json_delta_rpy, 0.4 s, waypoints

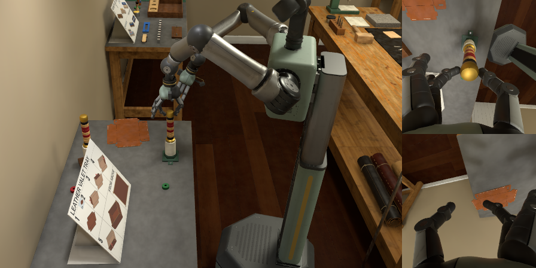R 587 -288 184, 41 4 -91, -9 100 0, 53, tips 0 -36 145, 23 103 129, 0 35 146, -23 101 131. L 549 20 260, 0 1 -100, -96 -28 0, 32, tips 0 26 144, 23 -78 145, 0 -24 146, -23 -78 145. Base. Camera 114 1545 1291, 15 -80 -59, -98 -21 4

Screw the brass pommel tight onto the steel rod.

{"right": {"position": {"x": 0.1, "y": -0.1, "z": -0.3}, "rotation": {"roll": -0.1, "pitch": 0.0, "yaw": 0.0}, "grip": 0.43, "thumb": {"thumb_x": 0.0, "thumb_y": 0.0, "thumb_z": -0.1}, "index": {"index_x": 0.0, "index_y": -0.1, "index_z": 0.1}, "middle": {"middle_x": 0.0, "middle_y": 0.3, "middle_z": 0.0}, "ring": {"ring_x": 0.0, "ring_y": 2.9, "ring_z": -2.0}}, "left": {"position": {"x": -0.3, "y": 0.6, "z": 0.1}, "rotation": {"roll": -0.3, "pitch": -0.3, "yaw": 24.7}, "grip": 0.34, "thumb": {"thumb_x": 0.0, "thumb_y": 6.7, "thumb_z": 0.1}, "index": {"index_x": 0.0, "index_y": -7.0, "index_z": -3.5}, "middle": {"middle_x": 0.0, "middle_y": -7.3, "middle_z": -0.2}, "ring": {"ring_x": 0.0, "ring_y": -7.5, "ring_z": -4.0}}, "base": {"forward": 0.0, "left": 0.1, "turn_left": 0.0}}
